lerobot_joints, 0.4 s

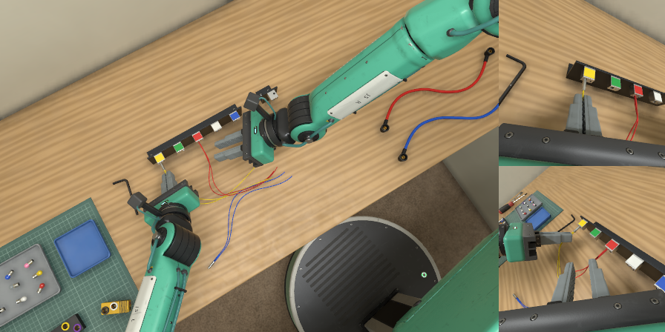R joints 118 -4 -145 100 -31 -22 1, 606 150 106, 41 72 -56, 74 -62 -26, 21. L joints 81 64 -104 113 34 -33 -102, 645 277 53, 71 -30 -64, -16 -95 27, 1. Torso joints 633. Camera 404 248 931, 16 -15 -98, -64 -77 1
{"right_j1.pos": 118.2, "right_j2.pos": -3.8, "right_j3.pos": -144.7, "right_j4.pos": 100.4, "right_j5.pos": -30.7, "right_j6.pos": -21.9, "right_j7.pos": 0.7, "right_grip.pos": 19, "left_j1.pos": 81.4, "left_j2.pos": 63.7, "left_j3.pos": -104.0, "left_j4.pos": 112.9, "left_j5.pos": 33.9, "left_j6.pos": -32.6, "left_j7.pos": -101.6, "left_grip.pos": 1, "t1.pos": 633.2}

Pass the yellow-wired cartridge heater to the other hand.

{"right_j1.pos": 118.2, "right_j2.pos": -3.8, "right_j3.pos": -144.7, "right_j4.pos": 100.3, "right_j5.pos": -30.7, "right_j6.pos": -21.8, "right_j7.pos": 0.7, "right_grip.pos": 19, "left_j1.pos": 81.8, "left_j2.pos": 62.5, "left_j3.pos": -104.2, "left_j4.pos": 111.2, "left_j5.pos": 35.0, "left_j6.pos": -32.2, "left_j7.pos": -102.3, "left_grip.pos": 1, "t1.pos": 633.2}
